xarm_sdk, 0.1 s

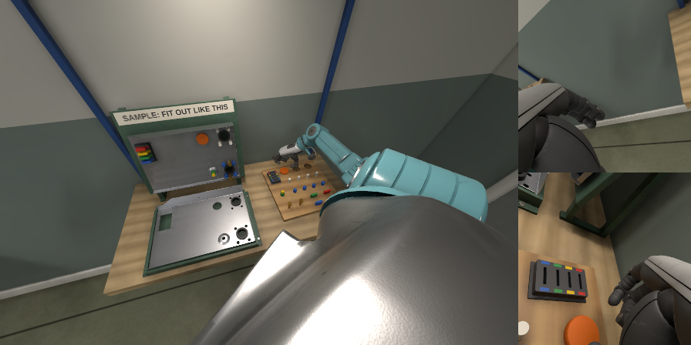R 375 -600 58, 0 0 -100, 94 33 0, 29, tips 16 16 107, 16 78 107, 6 43 74. L 362 302 255, 0 0 -100, -100 0 0, 96, tips 15 12 123, 21 -106 124, 4 -106 125. Base. Head -50 46. Camera 84 -62 634, 45 -53 -72, -76 -65 0
right.set_servo_cartesian([374.9, -599.7, 57.5, 179.9, -0.2, 109.5])
right.set_gripper_position(260)
right.move_thumb(16.0, 16.2, 106.8)
right.move_index(16.2, 77.8, 107.5)
right.move_middle(6.3, 43.3, 74.4)
left.set_servo_cartesian([361.9, 302.1, 254.7, 179.9, -0.1, -90.0])
left.set_gripper_position(850)
left.move_thumb(15.2, 12.0, 123.1)
left.move_index(21.2, -105.7, 124.2)
left.move_middle(4.1, -106.2, 125.3)
base.move(0.0, 0.0, 0.0)
head.move(-49.8, 46.0)

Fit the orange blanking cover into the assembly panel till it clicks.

right.set_servo_cartesian([375.7, -605.7, 53.0, 180.1, 0.3, 108.6])
right.set_gripper_position(264)
right.move_thumb(15.9, 15.9, 106.4)
right.move_index(16.2, 77.9, 107.5)
right.move_middle(6.3, 43.3, 74.6)
left.set_servo_cartesian([361.8, 302.2, 254.6, 179.8, -0.1, -90.0])
base.move(0.2, 0.0, 0.0)
